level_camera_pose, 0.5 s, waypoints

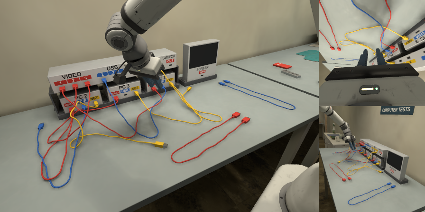R -26 254 551, 30 84 44, -83 0 56, 25. Camera 412, -2 53 85, 100 5 0
R494564388530584544417500556025

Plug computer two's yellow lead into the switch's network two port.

R490569365549585520463500593025
